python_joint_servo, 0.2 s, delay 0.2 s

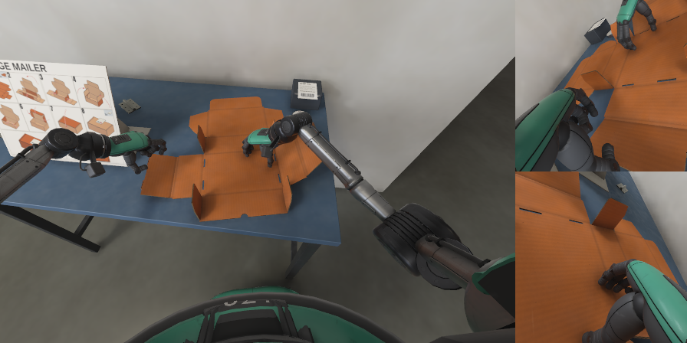R joints 35 17 -35 80 44 -62 -22, 546 -49 16, 1 0 -100, 65 76 1, 73, tips 12 0 124, 21 87 125, 4 89 125, -12 91 122, -28 92 108. L joints 29 56 -35 88 94 -47 -48, 524 270 60, 13 -15 -98, -64 74 -20, 29, tips 20 -17 107, 16 -79 109, 6 -44 75, -10 -41 66, -21 -39 59. Torso joints 304. Base. Head -5 50. Camera 101 -7 550, 59 -6 -81, -9 -100 1
right.servo_j([0.609, 0.293, -0.616, 1.388, 0.760, -1.081, -0.392])
right.gripper.move(0.073)
right.move_thumb(0.012, 0.000, 0.124)
right.move_index(0.021, 0.087, 0.125)
right.move_middle(0.004, 0.089, 0.125)
right.move_ring(-0.012, 0.091, 0.122)
right.move_little(-0.028, 0.092, 0.108)
left.servo_j([0.507, 0.981, -0.604, 1.528, 1.643, -0.812, -0.840])
left.gripper.move(0.029)
left.move_thumb(0.020, -0.017, 0.107)
left.move_index(0.016, -0.079, 0.109)
left.move_middle(0.006, -0.044, 0.075)
left.move_ring(-0.010, -0.041, 0.066)
left.move_little(-0.021, -0.039, 0.059)
torso.move(0.304)
base.move(0.000, 0.000, 0.000)
head.move(-0.088, 0.874)

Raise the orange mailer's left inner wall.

right.servo_j([0.598, 0.289, -0.619, 1.360, 0.762, -1.056, -0.408])
right.gripper.move(0.070)
right.move_thumb(0.015, 0.005, 0.125)
right.move_index(0.021, 0.089, 0.126)
right.move_middle(0.004, 0.089, 0.126)
right.move_ring(-0.012, 0.090, 0.122)
left.servo_j([0.467, 0.920, -0.578, 1.375, 1.715, -0.810, -1.028])
left.gripper.move(0.031)
left.move_thumb(0.016, -0.015, 0.108)
left.move_index(0.015, -0.079, 0.109)
head.move(-0.086, 0.874)
